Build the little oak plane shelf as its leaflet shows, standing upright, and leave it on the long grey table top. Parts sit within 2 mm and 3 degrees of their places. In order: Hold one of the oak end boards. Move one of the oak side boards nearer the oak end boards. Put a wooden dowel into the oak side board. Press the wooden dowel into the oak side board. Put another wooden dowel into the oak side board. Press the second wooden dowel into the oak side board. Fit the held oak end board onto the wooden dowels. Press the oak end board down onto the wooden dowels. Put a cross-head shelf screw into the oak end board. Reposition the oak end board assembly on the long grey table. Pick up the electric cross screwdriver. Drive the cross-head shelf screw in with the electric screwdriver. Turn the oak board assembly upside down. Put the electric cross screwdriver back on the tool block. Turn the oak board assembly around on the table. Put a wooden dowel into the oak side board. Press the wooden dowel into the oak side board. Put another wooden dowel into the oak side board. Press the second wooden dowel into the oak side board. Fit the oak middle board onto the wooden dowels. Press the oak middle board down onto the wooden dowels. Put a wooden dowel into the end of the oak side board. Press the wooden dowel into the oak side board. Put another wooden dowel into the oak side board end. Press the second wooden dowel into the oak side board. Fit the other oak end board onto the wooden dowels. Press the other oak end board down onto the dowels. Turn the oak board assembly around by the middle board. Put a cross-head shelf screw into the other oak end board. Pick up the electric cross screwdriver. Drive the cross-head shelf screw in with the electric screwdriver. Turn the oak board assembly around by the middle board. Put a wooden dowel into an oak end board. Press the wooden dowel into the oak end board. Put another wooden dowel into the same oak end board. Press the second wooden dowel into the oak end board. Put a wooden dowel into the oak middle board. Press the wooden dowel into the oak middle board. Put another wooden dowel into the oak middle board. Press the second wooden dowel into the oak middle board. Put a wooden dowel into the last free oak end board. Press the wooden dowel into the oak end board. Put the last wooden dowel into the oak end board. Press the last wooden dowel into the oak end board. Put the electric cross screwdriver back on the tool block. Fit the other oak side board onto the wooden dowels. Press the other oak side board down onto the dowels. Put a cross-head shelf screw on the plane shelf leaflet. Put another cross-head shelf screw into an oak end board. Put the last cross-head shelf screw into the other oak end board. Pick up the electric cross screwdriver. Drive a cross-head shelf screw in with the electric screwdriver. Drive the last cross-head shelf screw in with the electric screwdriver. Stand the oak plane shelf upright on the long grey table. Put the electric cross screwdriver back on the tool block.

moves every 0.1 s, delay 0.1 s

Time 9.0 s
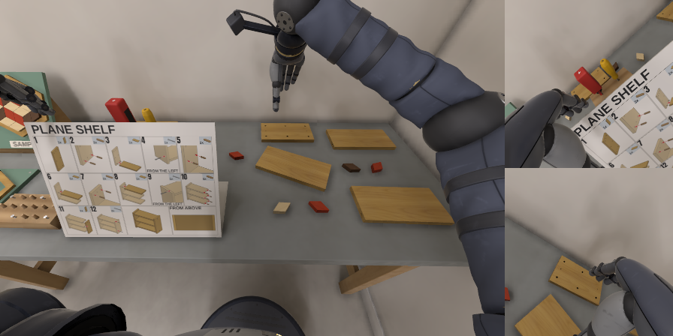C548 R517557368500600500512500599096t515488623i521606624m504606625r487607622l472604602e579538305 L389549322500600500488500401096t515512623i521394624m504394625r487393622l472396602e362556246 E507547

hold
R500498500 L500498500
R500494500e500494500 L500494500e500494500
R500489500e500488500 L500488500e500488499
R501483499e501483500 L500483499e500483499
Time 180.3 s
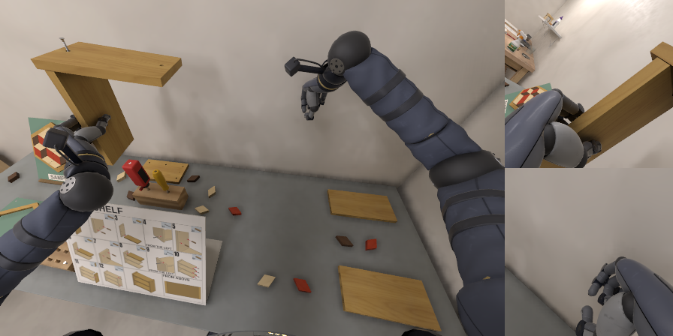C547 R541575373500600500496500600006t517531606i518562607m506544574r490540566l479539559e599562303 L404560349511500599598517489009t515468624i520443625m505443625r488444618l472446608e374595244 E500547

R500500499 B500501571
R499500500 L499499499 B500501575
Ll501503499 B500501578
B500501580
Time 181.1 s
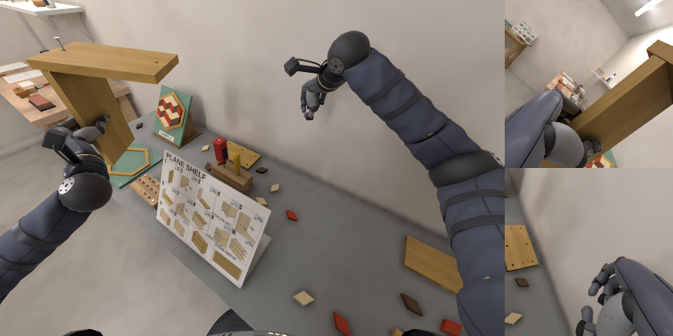C547 R541574373500600500496500600006t517531606i518562607m506544574r490540566l479539559e599562304 L404560349511500599598517489009t516467624i520443625m505443625r489444618l473447608e374595244 E500547

B499501569
B499501564
B500501557
Lt512446462i500526487m500513494r500504499l502503498 B500501549
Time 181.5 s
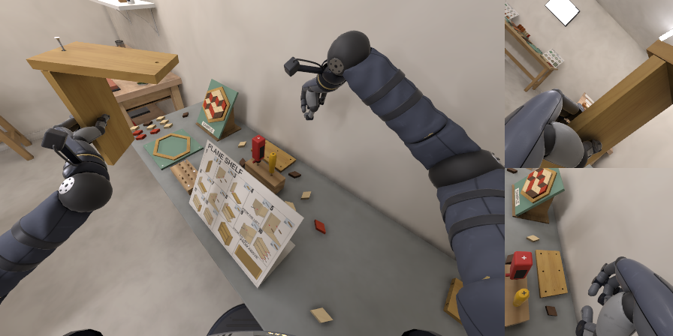C547 R541574373500600500496500600006t517531606i518562607m506544574r490540566l479539559e599562303 L404560349511500599598517489009t516467624i520443625m505443625r489444618l473447608e374595244 E500547

L502498500 B499501541
R503500499 B499501533
L502498500 B499501524
B500501515
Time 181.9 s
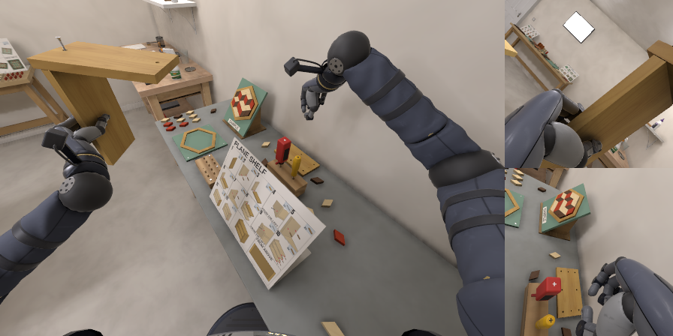C547 R541574373501600500496500600006t517531606i518562607m506544574r490540566l479539559e599562303 L404560349511500599598517489009t516467624i520443625m505443625r489444619l473446608e374595244 E500547

R502500499 L502498500
L502498500
hold
hold
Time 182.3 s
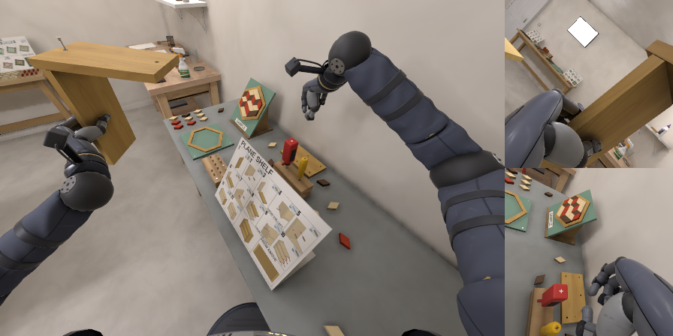C547 R542575373500600500496500600006t517531606i518562607m506544574r490540566l479539559e599562303 L404560349511500599598517489009t516467624i520443625m505443625r489444619l473446608e374595245 E500547

hold
hold
hold
hold
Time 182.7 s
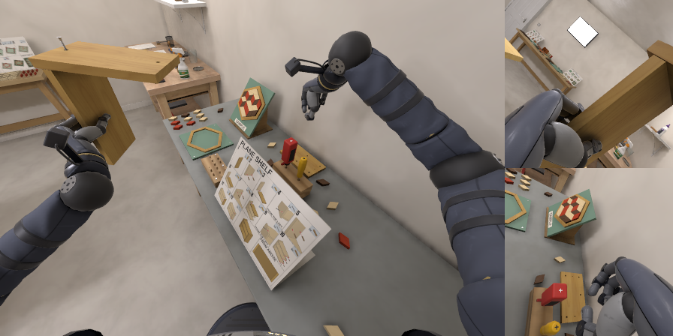C547 R542574373500600500496500600006t517531606i518562607m506544574r490540566l479539559e599563303 L404560349511500599598517489009t516467624i520443625m505443625r489444619l473446608e374595245 E500547

hold
Ri500500501 B500500500
Rt500496505i499505507m500500505r500500502
Rt500484515i497519516m499503522r499499515l501498506
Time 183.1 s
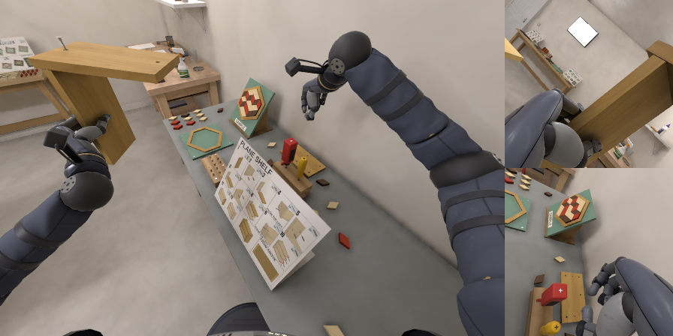C547 R542575373500600500496500600007t517531607i518563608m506543574r490540566l479539559e599563303 L404560349511500599598517489009t516467624i520443625m505443625r489444619l473446608e374595245 E500547

Rt501469518i499533516m498525544r498510540l500502529
Rt498463510i502533508m496557543r496545553l496527546
Ri504519501m498558526r498568537l493557537
Rt498487498i505509498m500537506r500549514l492561512
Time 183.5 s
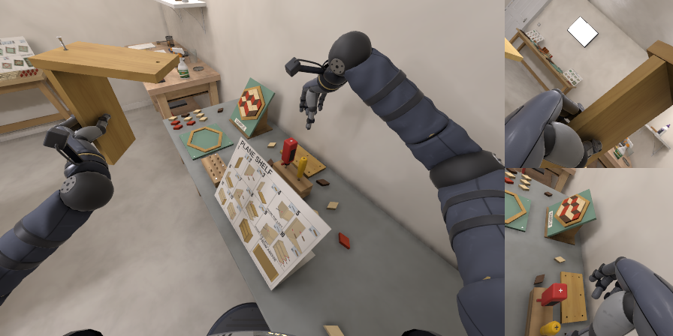C547 R542575373500600500496500600080t517496625i517600626m503582624r487566619l478552601e599563303 L404560349511500599598517489009t516467624i520443625m505443625r489444619l473446608e374595245 E500547

Rt499495499i503504499m501514499r501525499l496538495
Rm501504499r500508498l499515494
hold
R500501500500499500500t500505501i500495501m500495500r500497499l501498501
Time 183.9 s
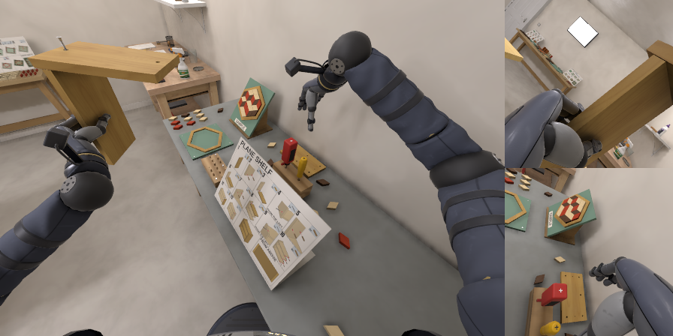C547 R542575373500600500496500600096t515488623i521605624m504606625r488605622l471604603e599562303 L404560349511500599598517489009t516467624i520443625m505443625r489444619l473446608e374595245 E500547

R500508504500495500500t500511501i500488501m500488500r500489500l501492504
R499516509500490500500t500514501i500487501m500488500r500488500
R498522512500487500500t500506500i500496500m500495500r500495500l500494503
R497525514500485501500t500505500i500497500m500495500r500495500l500495502
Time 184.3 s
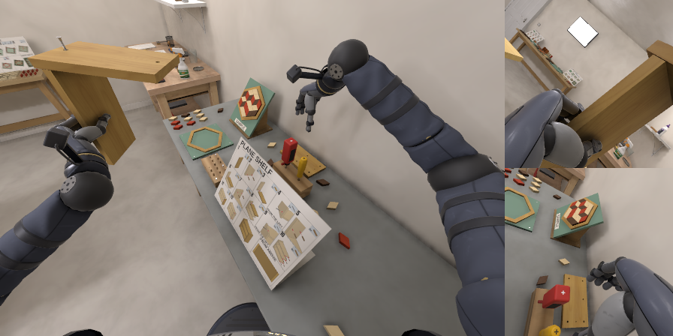C547 R541579376501600500486500599078t515500624i521593626m504595625r488595622l472597606e599564303 L404560349511500599598517489009t516467624i520443625m505443625r489444619l473446608e374595245 E500547

R497526514500485501500t500515500i500493500m500495500r500497500
R497526514501485500500t500502500i500498500m500497500l500499500
R497526514501484500500m500499500l500500501
R497525514500485500500l500499501
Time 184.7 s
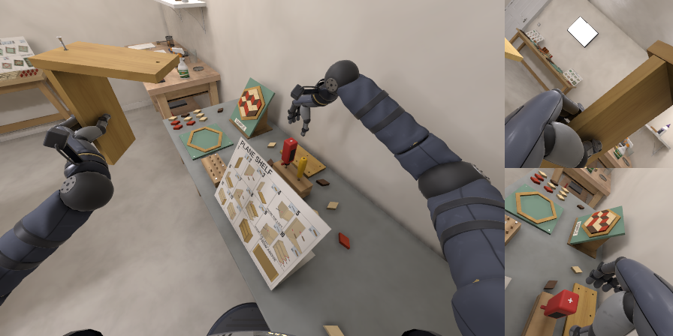C547 R539591383500600500463500593067t515507625i521589626m504591625r488592622l472593608e597570303 L404560349511500599598517489009t516467624i520443625m505443625r489444619l473446608e374595245 E500547

R497521512501488501500l500499500
R498516508501491501500
R500508504500495500500
Rl500501500
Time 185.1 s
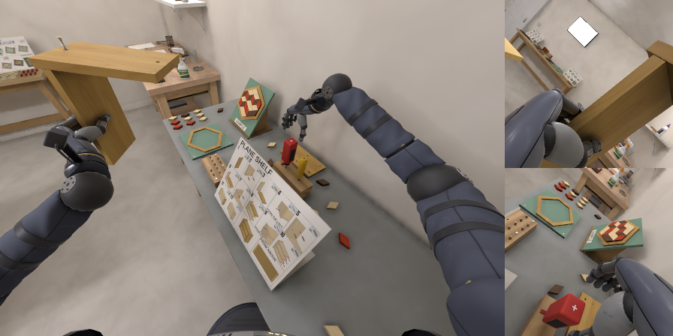C547 R538600388500600500448500585072t515503624i521591626m504591625r488592622l472592608e594573303 L404560349511500599598517489009t516467624i520443625m505443625r489444619l473446608e374595245 E500547

hold
hold
hold
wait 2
R502500500
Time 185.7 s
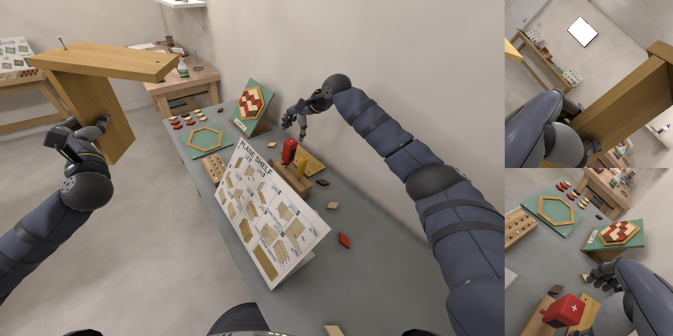C547 R538600388500600500447500585072t515503624i521591626m504591625r488592622l472593608e594573304 L404560349511500599598517489009t516467624i520443625m505443625r489444619l473446608e374595245 E500547

hold
R501499499
hold
hold
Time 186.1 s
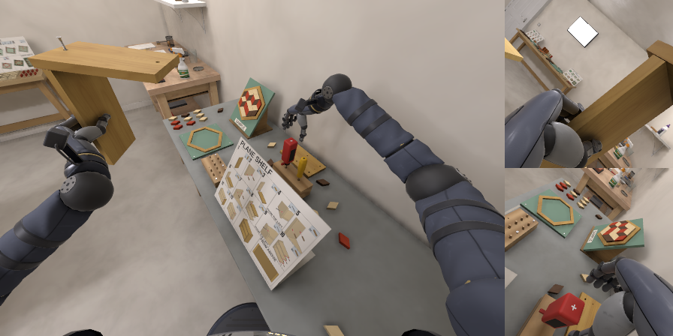C547 R538600388500600500447500585072t515503624i521591626m504591625r488592622l472593608e594573304 L404560349511500599598517489009t516467624i520443625m505443625r489444619l473446608e374595245 E500547

R500507499
R500519499
R500527499500500499500
R500529500 Lt511447463m500514493r500505498l501504499
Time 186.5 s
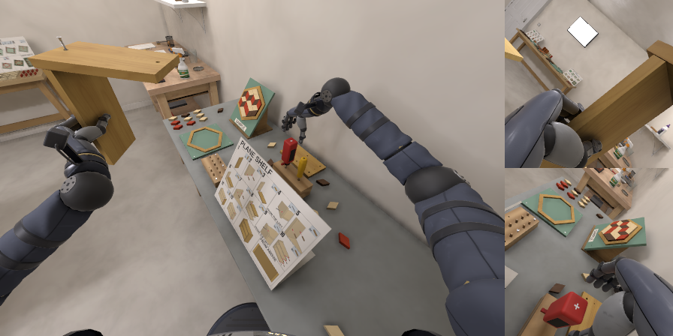C547 R538604388500600500447500585072t515503624i521591626m504591625r488592622l472593608e594575303 L404560349511500599598517489009t516467624i520443625m505443625r489444619l473446608e374595245 E500547

R500529500
R501528499e501509496
R501527498
R501525499
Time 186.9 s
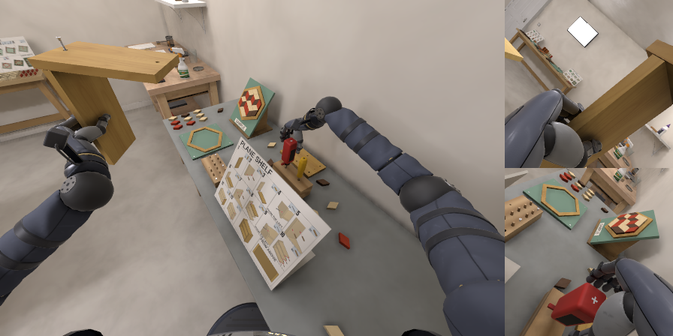C547 R538617388501600499447501585072t515503624i521591626m504591625r488592622l472593608e593580302 L404560349511500599598517489009t516467624i520443625m505443625r489444619l473447608e374595245 E500547

R500518499
R500507499
hold
hold
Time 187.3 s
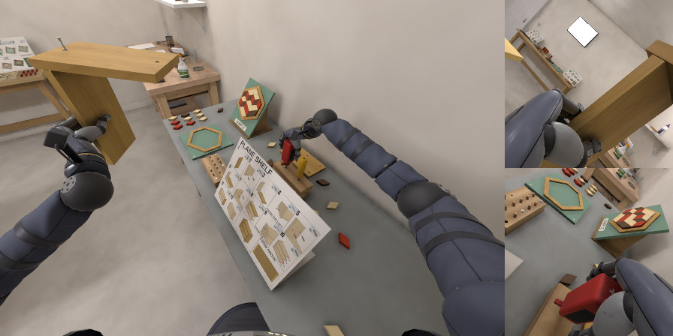C547 R538625388501600500447501585072t515503624i521591626m504591625r488592622l472593608e593583300 L404560349511500599598517489009t516467624i520443625m505443625r489444619l473447608e374595245 E500547

Rt500501500i500501500m500499500r500499500l500498501
Rt500505500i500497500m500495500r500495500l500492501
hold
Rt500505500m500495500r500495500l500495500
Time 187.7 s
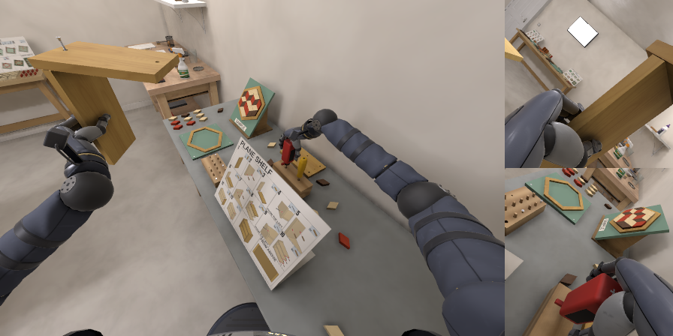C547 R538625388501600500447501585068t515506624i521589626m504588625r488589622l472587609e593583300 L404560349511500599598517489009t516467624i520443625m505443625r489444619l473447608e374595245 E500547

Rt500505500i500497500m500495500r500495500l500495500
Rt500505500i500497500m500495500r500495500l500494500
Rt500505500i500497500m500495500r500495500l500495500
Rt500504500i500496500m500495500r500495500l500495500
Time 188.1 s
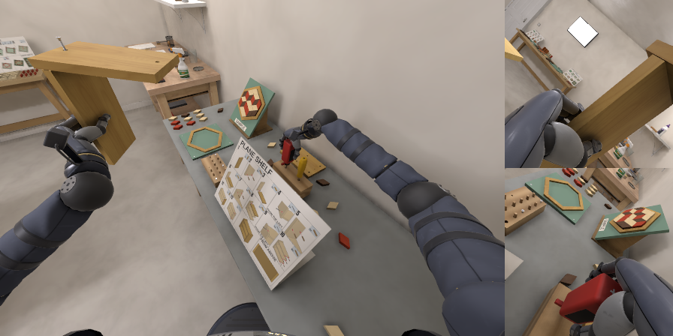C547 R538625388501600500447501585057t515512624i521586626m504582625r488582622l472580609e593583300 L404560349511500599598517489009t516467624i520443625m505443625r489444619l473447608e374595245 E500547

Rt500504500m500495500r500495500l500495500
Rt500504500i500496500m500495500r500495500l500495500
Rt500504500i500496500m500495500r500495500l500495500
Rt500504500i500496500m500501500r500495500l500495500
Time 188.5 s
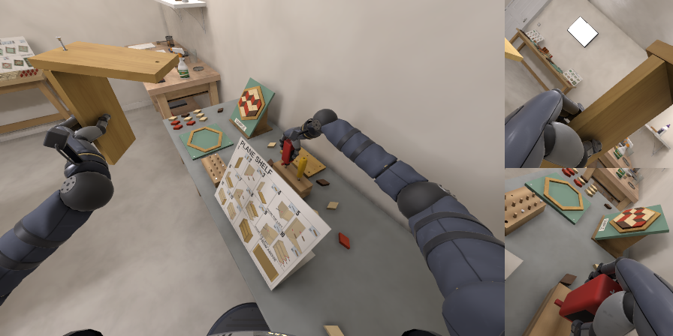C547 R538625388501600500447501585047t515517624i521581626m504576625r488576622l472574609e593583300 L404560349511500599598517489009t516467624i520443625m505443625r489444619l473447608e374595245 E500547

Rt500504500i500495500m500502500r500495500l500495500 Lt510447463l502505498
Rt500504500i500495500r500495500l500495500
Rt500504500i500494500r500495500l501495500
Rt500499500i500494500r500495500l501495500
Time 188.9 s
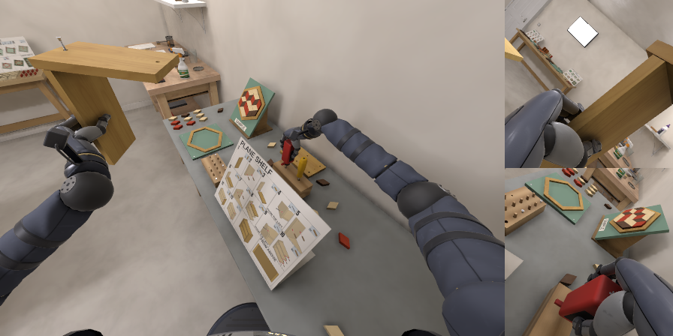C547 R538625388501600500447501585041t515520624i521576626m504577625r488570622l472567609e593583300 L404560349511500599598517489009t515467624i520443625m505443625r489444619l473447608e374595245 E500547

Rt501513497i500492498m500496499r500500499l500506500
Rt503537486i500481494m500489497r500502500
Rt507554471i499470489m500484495
Ri499469489r501492498
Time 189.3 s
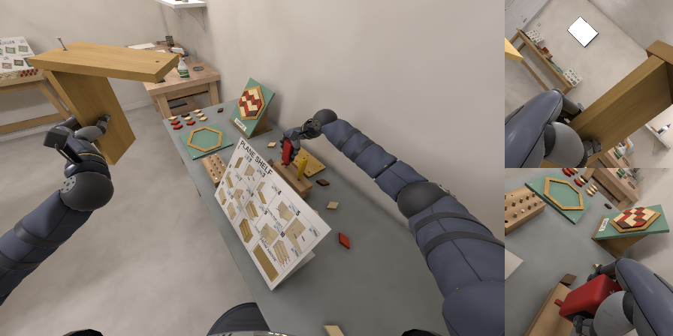C547 R538625388501600500447501585036t515524624i521575625m504575625r487571622l472571609e593583300 L404560349511500599598517489009t515467624i520443625m505443625r489444619l473447608e374595245 E500547

Rt505545478i499470491l500499500
Rt504539483i500473492m501487496
hold
Rt502540482
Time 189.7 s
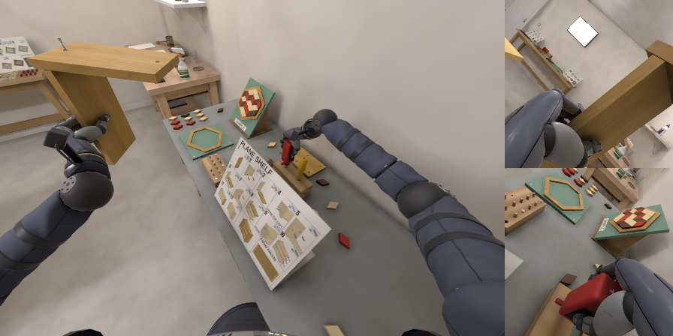C547 R538625388501600500447501585035t517525624i520575625m504575625r488568621l472571609e593584300 L404560349511500599598517489009t515467624i520443625m505443625r489444619l473447608e374595245 E500547

R500490500r500495499
R500476500
R500465499t502543480i500471491m501486496
R501461499t504547476i500468490m501484496r501500500
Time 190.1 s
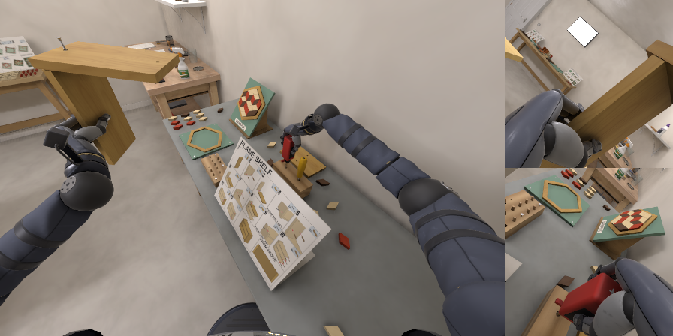C547 R538619388501600499447501585035t516525624i520575625m504575625r487567621l472571609e593582301 L404560349511500599598517489009t515467624i520443625m505443625r489444619l473447608e374595245 E500547

R501460498t505551471i500465488m501482495r501503501
R501460496500502500500t506553468i499463486m500481493
R502458492500507500500i497464486m500480493r500497499
R503451488500511500500t510552469i495465487
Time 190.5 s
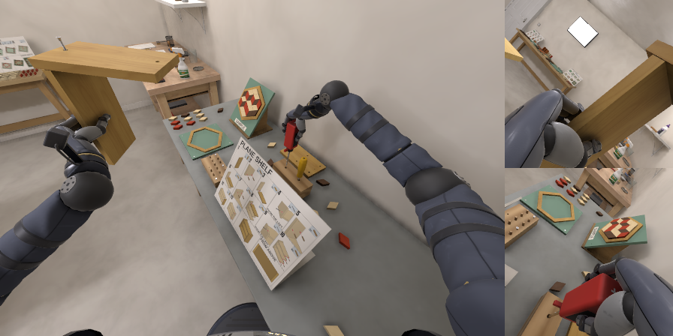C547 R539602387501600499450501586035t511526623i525574626m506577626r488569622l472571609e594575303 L404560349511500599598517489009t515467624i520443625m505443625r489444619l473447608e374595245 E500547

R503447486500513501500t512552469m499478492e507476502
R503446485500513501500t513552469r500501500e505474503
R503446484500513500500e502473504
R503446485500513500500
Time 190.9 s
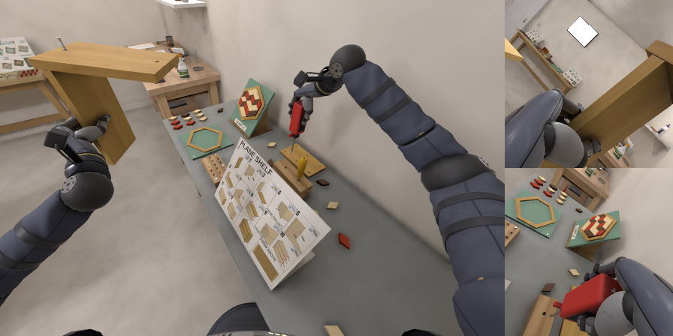C547 R540579381500600500468500595035t511526623i527574626m506577626r488566621l472571609e597566304 L404560349511500599598517489009t515467624i520443625m505443625r489444619l473447608e374595245 E500547

R503446486500514500500t513552468i493465486r500498500 Ll503504498
R502447485500514500500t514552468r500496499
R502451486500512500500t514553468r500498500
R502457488500510500500i489465486r500504501
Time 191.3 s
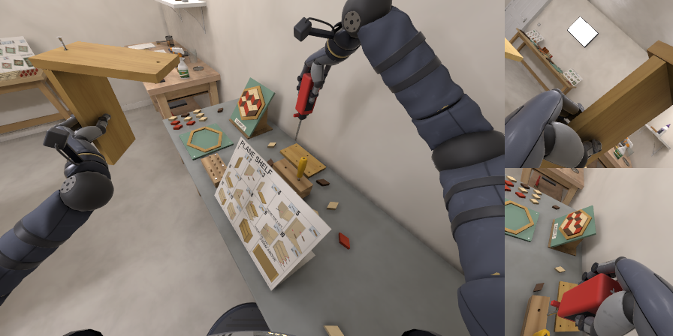C547 R541556375500600500488500599035t514525624i531572625m507577625r488564620l472571609e595553306 L404560349511500599598517489009t515467624i520443625m505443625r489444619l474447608e374595245 E500547

R502471491500507500500
R501488496
R501498499t511554467i492464485r500497499
Rm499480493r500495498
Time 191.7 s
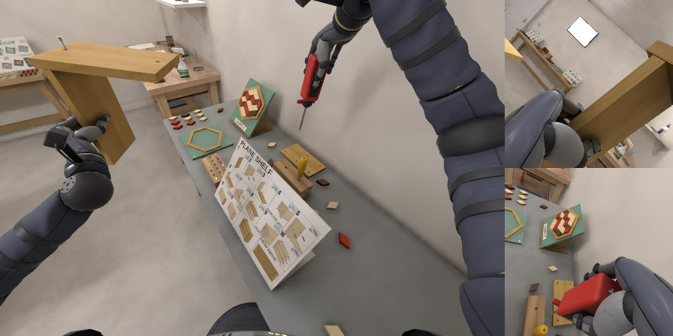C547 R541547373499600500497500600035t518525624i527574626m505576625r488569622l472571609e593546307 L404560349511500599598517489009t515467624i520443625m505443625r489444619l474447608e374595245 E500547

hold
Rt504554467m501484494r500501500 B500500497
B500500491
Rt499552468 B500500481
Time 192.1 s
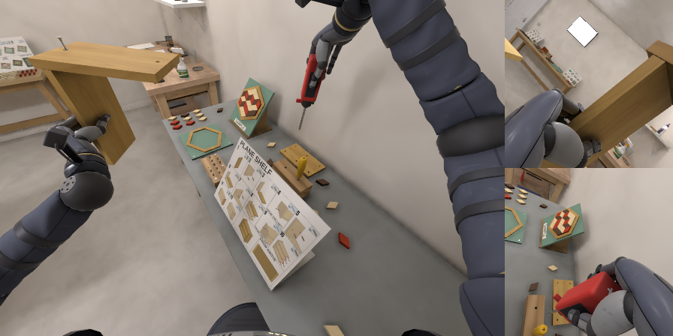C547 R541547373500600500496500600033t526526624i522576625m503573625r488565620l472571609e593546307 L404560349511500599598517489009t515467624i520443625m505443625r489444619l474447608e374595245 E500547

R502498499r500498500 B500500471
R504498499 L503498500 B500500461
Rt499552469r500499500 B500500453
Rm502484494r500505501 B500500446
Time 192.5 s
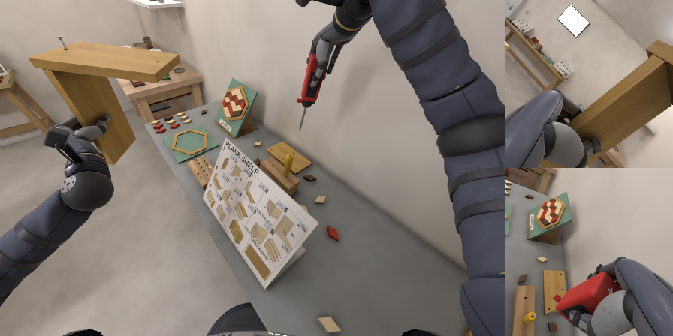C547 R542547373500600500496500600034t524526624i522576626m503573625r488564620l472571609e591546309 L404560349511500599598517489009t515467624i520443625m505443625r489444619l474447608e374595243 E500547

L502498498 B500500440
R501498497t500552469i498462486r500502500 B500500434
Rr500493498 Ll501503498 B500500429
L502497499 B500500425
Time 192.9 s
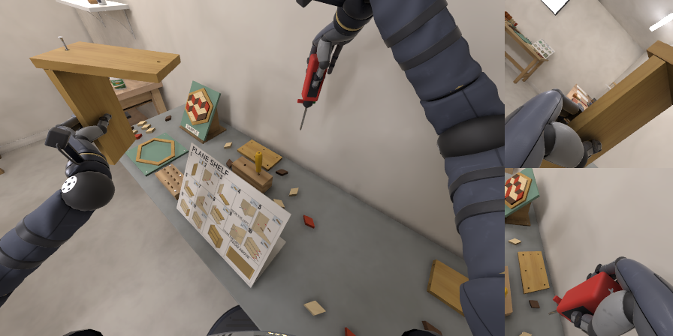C547 R542547373500600500496500600035t520526624i523576626m505575625r488568621l472571609e591546309 L404560349511500599598517489009t515467624i520443625m505443625r489444619l474447608e374595242 E500547

R502499499m500480493r500496499 B500500422
Ri496462485r500506502 B500500421
R501498498 B500500421
B500500421
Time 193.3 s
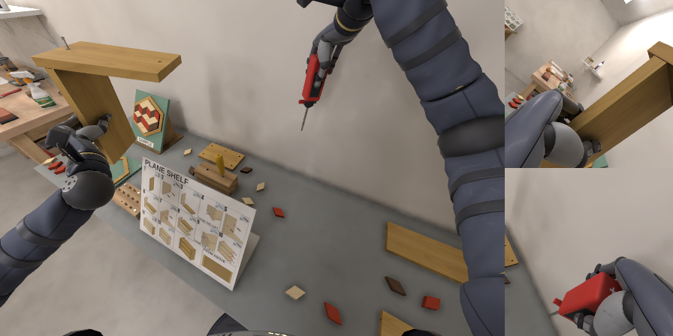C547 R542547373500600500496500600035t516526624i524576626m504577625r488566621l472571609e590546309 L404560350511501599598517489009t515467624i520443625m505443625r489444619l473446607e373596242 E500547

Rm501478492r500498499 B501500423
Rr500495499 B501500426
B500500430
Rr500501500 B500500436
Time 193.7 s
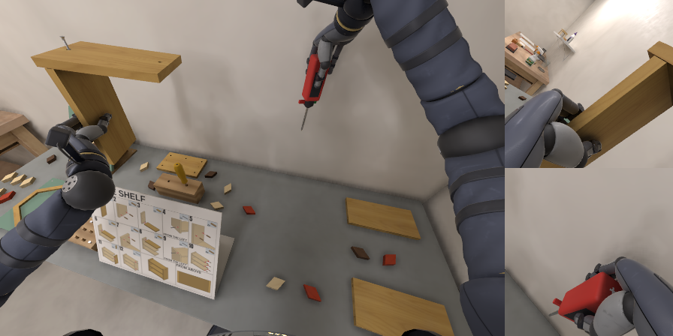C547 R542547373499600500496500600035t516526624i524575626m505577625r488565621l472571609e591546309 L404560350511501599598517489009t515467624i520443625m505443625r489444619l473446607e373596242 E500547

Rr500505501 B500500442
L499498497 B500500449
R499498498t508551470i496462485r500499500 B500500457
Rr500494498 B500500466
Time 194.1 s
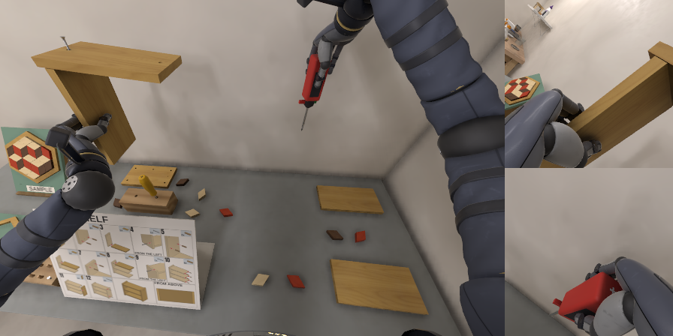C547 R542547373499600500496500600035t515526623i524576626m505577625r488568621l472571609e592546308 L404560350511501599598517490009t515467624i520443625m505443625r489444619l473446607e374596244 E500547

R498498499 L499498498 B500500475
Rt507551469i503462486r501503501 B500500484
R498498498t504552469r501508502 L498499497 B500500492
B493500492
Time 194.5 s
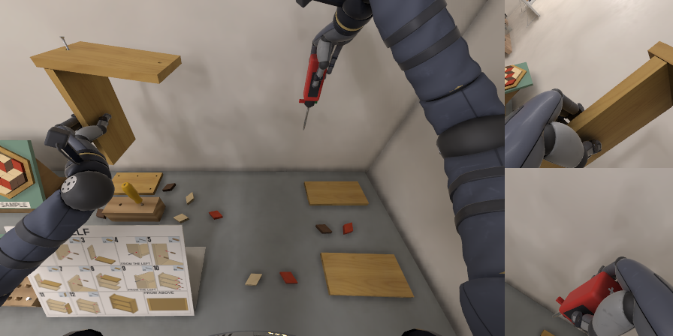C547 R541547373499600500496500600034t520526624i516576625m504575624r487564620l472571609e592546307 L404560349511500599598517490009t515467624i520443625m505443625r489444619l473446607e374595245 E500547

B479500482
R502497495t502551469r500505501 L502496496 B464501468
R505494490 B453502457
B447502452
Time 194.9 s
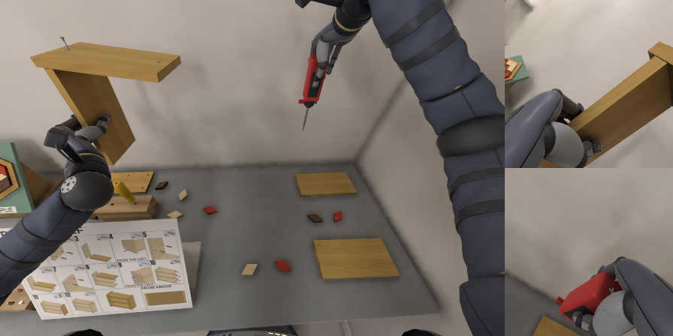C548 R542548372500600499496501600034t518526624i517576625m504575624r487565620l472571609e592546308 L404561349511501599598517489009t515467624i520443625m505443625r489444619l473446607e374595242 E500547

Li499526487m500514492l501503499 B446502452
Rt503551470r501503501 L498498498 B450502456
B460501464
Lt511446462i498524487 B474501477
